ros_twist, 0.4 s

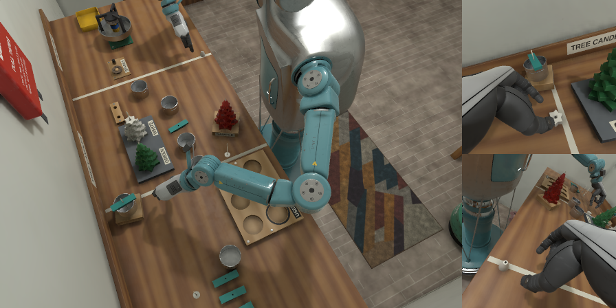R 391 -285 76, -25 -1 -97, -3 100 0, 31, tips 15 15 124, 15 78 126, 6 44 74. L 582 322 58, 18 -42 -89, -92 -40 0, 18, tips 15 -23 124, 16 -70 125, 6 -43 73. Base. Camera 473 770 1017, -11 -47 -87, -97 24 0

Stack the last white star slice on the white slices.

right_twist: {linear: {x: 0.000, y: 0.000, z: 0.000}, angular: {x: 0.00, y: 0.00, z: 0.00}}
right_gripper: {position: 0.031}
right_thumb: {thumb_x: 0.000, thumb_y: 0.000, thumb_z: 0.000}
right_index: {index_x: 0.000, index_y: 0.000, index_z: 0.000}
right_middle: {middle_x: 0.000, middle_y: 0.000, middle_z: 0.000}
left_twist: {linear: {x: 0.013, y: -0.031, z: -0.074}, angular: {x: 0.00, y: 0.00, z: 0.00}}
left_gripper: {position: 0.021}
left_thumb: {thumb_x: 0.000, thumb_y: 0.000, thumb_z: 0.000}
left_index: {index_x: 0.000, index_y: 0.000, index_z: 0.000}
left_middle: {middle_x: 0.000, middle_y: 0.000, middle_z: 0.000}
cmd_vel: {linear: {x: 0.000, y: 0.000}, angular: {z: 0.000}}
